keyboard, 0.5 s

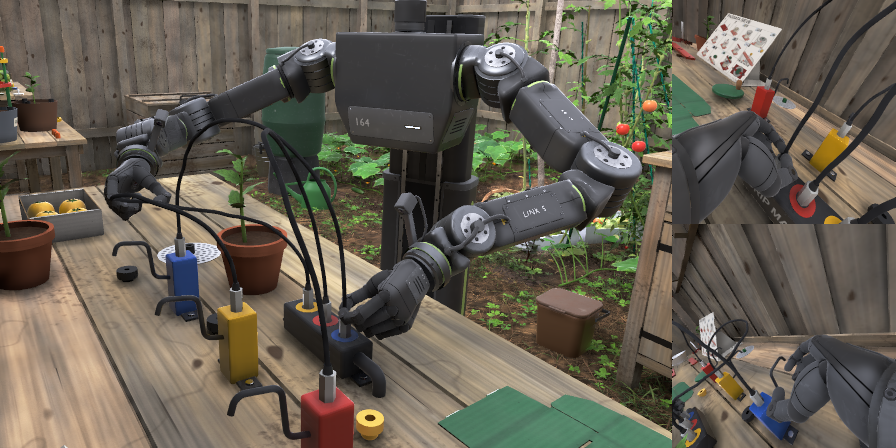R -269 249 826, 69 42 -59, -65 0 -76, 14, tips 14 21 91, 14 59 91, 5 37 62, -8 34 55, -18 33 50. L 8 325 637, -88 47 1, 1 1 100, 0, tips 16 -31 89, 16 -44 90, 6 -37 57, -8 -34 51, -17 -33 46. Base. Camera 391, 1 31 95, 100 -2 0

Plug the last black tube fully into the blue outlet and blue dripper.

L> a2 middle 0 -1 -2 ring 0 -1 -3 little 0 -1 -2
